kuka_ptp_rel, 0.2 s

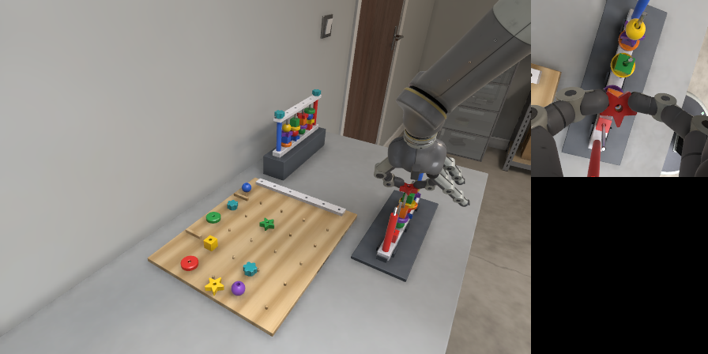R joints -30 37 -54 122 -1 32 140, 486 -244 149, -2 -44 -90, -99 -14 9, 20, tips 0 -24 158, 30 110 168, 0 19 160, -30 116 164. Torso joints 779. Base. Camera 469 536 595, 40 -76 -52, -88 -47 1

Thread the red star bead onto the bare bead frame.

PTP_REL {A1 0.07, A2 0.14, A3 0.14, A4 0.02, A5 0.16, A6 -0.17, A7 0.06}
GRIP(4.9)
